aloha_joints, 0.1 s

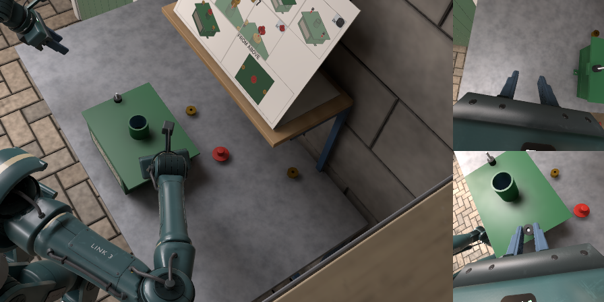R joints 86 96 -105 129 -93 37 -14, 378 -301 130, 45 43 -78, 69 -72 0, 21. L joints 99 44 -111 105 73 -47 -142, 540 131 153, 45 -29 -85, -53 -85 0, 40. Torso joints 405. Base. Camera -130 -688 1173, 49 21 -84, 47 -88 6
[1.724, 0.768, -1.931, 1.839, 1.271, -0.816, -2.484, 0.36, 1.495, 1.676, -1.832, 2.256, -1.623, 0.650, -0.249, 0.19, 0.405, 0.000, 0.000, 0.000]

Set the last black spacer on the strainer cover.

[1.724, 0.768, -1.931, 1.839, 1.271, -0.816, -2.484, 0.36, 1.483, 1.668, -1.843, 2.250, -1.638, 0.630, -0.246, 0.14, 0.405, 0.000, 0.000, 0.000]
